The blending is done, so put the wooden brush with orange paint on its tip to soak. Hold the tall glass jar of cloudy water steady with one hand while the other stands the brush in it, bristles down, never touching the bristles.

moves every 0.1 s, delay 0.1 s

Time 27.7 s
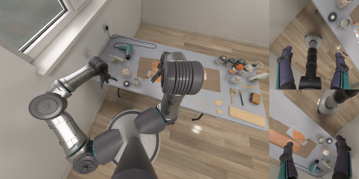C567 R540625323500600500411500454083t500450596i508549597m492549597e530550278 L462623311500600500589500546083t500550596i508451597m492451597e429577266

hold
R499500500
R496503504501502501500
R490507509503505502500e503501507
R482511514505509504500e505502511
R472515519506513506500e505504515
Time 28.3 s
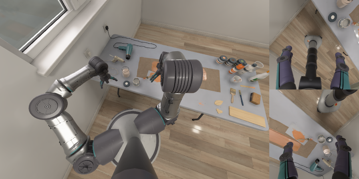C567 R537628325498600503409500459083t500450596i508549597m492549597e531551281 L462623311500600500589500546083t500550596i508451597m492451597e429577266

R462518522507517510500e507507520
R450519524507521517500e509509525
R439518524506526523500e511512529
R431513522503531529500e514516532
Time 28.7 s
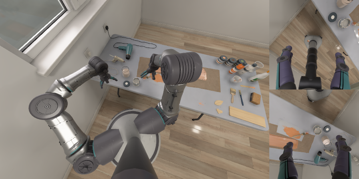C567 R521635334485598513403488480083t500450596i508549597m492549597e533553289 L462623311500600500589500546083t500550596i508451597m492451597e429577266

R427506520498536536500e517520534
R430496519493541540500e519525534
R440486521488545542500e521528532
R453478524483548543500e522530529
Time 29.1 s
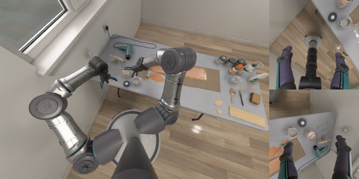C567 R487636344447579531431438538083t500450596i508549597m492549597e541565306 L462623311500600500589500546083t500550596i508451597m492451597e429577266

R470475528478549542500e523532525
R487474531476549541500e524532520
R502476532475547538500e523530515
R513480530476543534500e521527511
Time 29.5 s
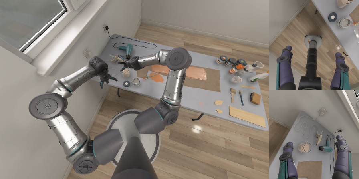C567 R476627355436557551507438578083t500450596i508549597m492549597e547575314 L462623311500600500589500546083t500550596i508451597m492451597e429577266

R520485526478538529500e519523507
R522490522481532524500e516518504
R521493517484526518500e512515503
R516496511489518513500e509510501
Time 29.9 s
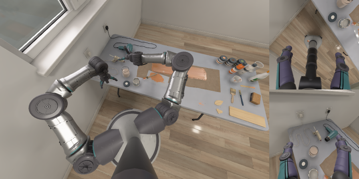C567 R483620367447551568571483568083t500450596i508549597m492549597e556585317 L462623311500600500589500546083t500550596i508451597m492451597e429577266

R510498506494510507500e505506500
R503499502498504503500
hold
hold
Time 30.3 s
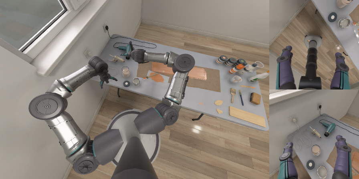C567 R488619371453553571584500555083t500450596i508549597m492549597e558588317 L462623311500600500589500546083t500550596i508451597m492451597e429577266

hold
R500500499
R500503499e500503500 L500503499e500503500
R500508499e500508500 L500508499e500508500
R500513500e500513500 L500513500e500513500
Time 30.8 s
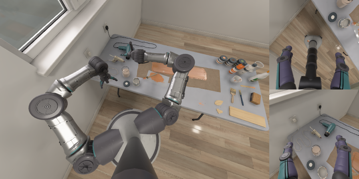C567 R488619371453553571584500555083t500450596i508549597m492549597e558588317 L462623311500600500589500546083t500550596i508451597m492451597e429578266

R500516500e500517500 L500517500e500517500
R500520500e500520500 L500520500e500520500
R500524499e500522500 L500523500e499522501
R500524499e500522501 L500524500e499522501
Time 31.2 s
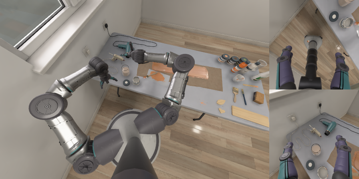C567 R488619371453553571584500555083t500450596i508549597m492549597e558588317 L462624311500600500589500546083t500550596i508451597m492451597e429577266

R500523500e500521501 L500523500e499521500
R500521500e500520500 L500521499e500520500
R500520500e500520500 L500520499e500520500
R500518500e500520500 L500518500e500520500
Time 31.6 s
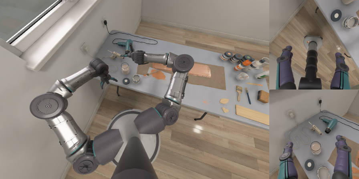C567 R488621371453553571584500555083t500450596i508549597m492549597e558590318 L462625311500600500589500546083t500550596i508451597m492451597e429579266

R500519500e500520500 L500519500e500520500
R500519499e500520500 L500519500e500520500
R500519499e500519500 L500519499e500519500
R501518500e500519500 L500518499e500519500
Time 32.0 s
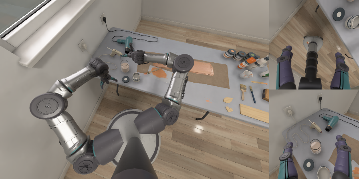C567 R488621370453553571584500555083t500450596i508549597m492549597e558590318 L462625311500600500589500546083t500550596i508451597m492451597e429579267

R500520500e500520500 L500520500e500520500
R500520500e500520500 L500520500e501520500
R500519500e500520500 L500519500e501520500
R500520499e500521500 L500520500e500520500
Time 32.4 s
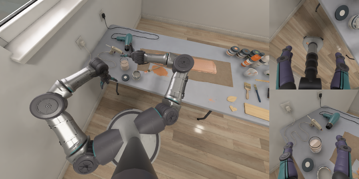C567 R488621371453553571584500555083t500450596i508549597m492549597e558590318 L462625311500600500589500546083t500550596i508451597m492451597e429579266

R500520499e500520500 L500520500e500520500
R500520500e500520500 L500521499e500520500
R500519500e500520500 L501519499e500520500
R500519500e500520500 L500519500e500520500
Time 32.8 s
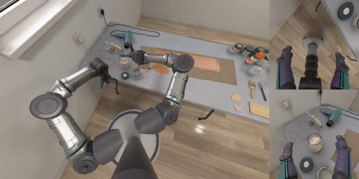C567 R488621371453553571584500555083t500450596i508549597m492549597e558590318 L462625311500600500589500546083t500550596i508451597m492451597e429579266

R500520500e500520500 L500520500e500520500
R500520500e500520500 L500520500e500520500
R500519499e500520500 L500519500e500520500
R500519499e500520500 L500519500e500520500
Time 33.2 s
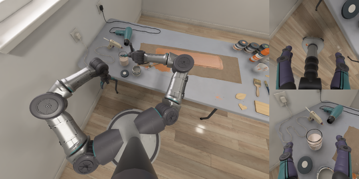C567 R488621371453553571584500555083t500450596i508549597m492549597e558590318 L462625311500600500589500546083t500550596i508451597m492451597e429579267

R500519500e500519500 L500519499e500520500
R500520500e500520500 L500520499e500520500
R500519500e500520500 L500520500e500520500
R500518500e500519500 L500518500e500519500
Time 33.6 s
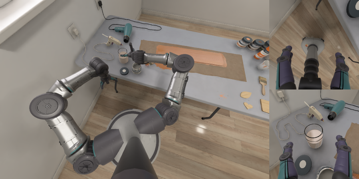C567 R488621371453553571584500555083t500450596i508549597m492549597e558588318 L462625311500600500589500546083t500550596i508451597m492451597e429578266

R500515500e500517499 L500515500e501518499
R500511499e500515499 L500511500e501515499
R500507499e500510499 L500507500e501509500
Le500503500
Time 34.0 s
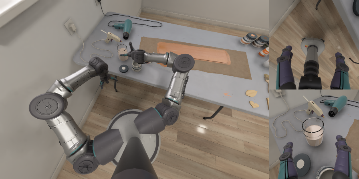C567 R488619371453553571584500555083t500450596i508549597m492549597e558588317 L462623311500600500589500546083t500550596i508451597m492451597e429577266

hold
hold
hold
R498504503
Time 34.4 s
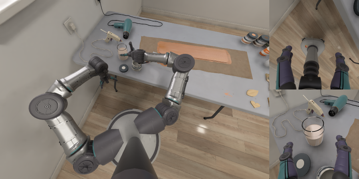C567 R488619371453553571584500555083t500450596i508549597m492549597e558588317 L462623311500600500589500546083t500550596i508451597m492451597e429577266

R496508506
R492514511
R489519515500499500500
R489519516
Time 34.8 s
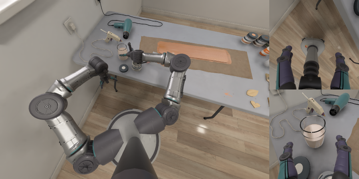C567 R485625375453553571583500555083t500450596i508549597m492549597e553590320 L462623311500600500589500546083t500550596i508451597m492451597e429577266

R490516515
R490513515
R491511514
R491510513
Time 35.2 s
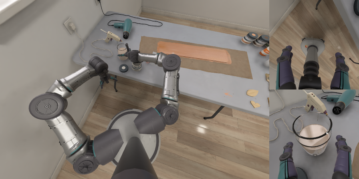C567 R481631381453553570583500556083t500450596i508549597m492549597e548593322 L462623311500600500589500546083t500550596i508451597m492451597e429577266

R492509511
R494506508
R497503505t500502500i500498500m500498500
R499501503t500505500i500495500m500495500
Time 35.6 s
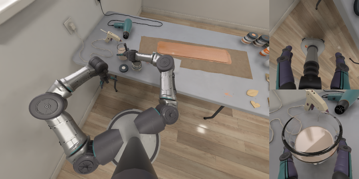C567 R478634385453553571583500556083t500450596i508549597m492549597e541595323 L462623311500600500589500546083t500550596i508451597m492451597e429577266

R499501501t500508500i500492500m500492500
Rt500510500i500490500m500490500
Rt500507501i500499500m500499500
Rt500513504i500491503m500491503
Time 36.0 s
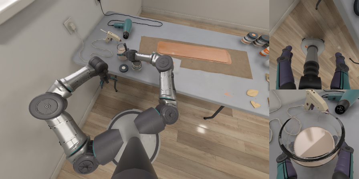C567 R477634386453553571583500556076t500455596i508543597m492543597e540596323 L462624311500600500589500546083t500550596i508451597m492451597e429577266

Rt500526503i500482503m500481503
Rt500531500i500475502m500475502
hold
R500499501t500532498i500475500m500475500
R500497500
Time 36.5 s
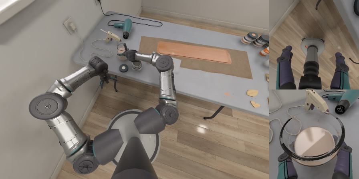C567 R477634386453553570583500556074t500457597i508542597m492542598e540596323 L462624311500600500589500546083t500550596i508451597m492451597e429577266

R498494497500500499500
R495491493
R491492487
R488495482
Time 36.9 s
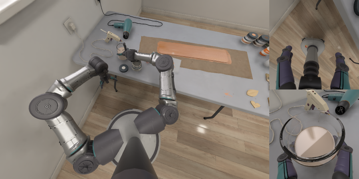C567 R476633384453554570583499555073t500457597i508542597m492542597e540594323 L462624311500600500589500546083t500550596i508451597m492451597e429577266

R488499482
R491503487
R495505492
R498504496
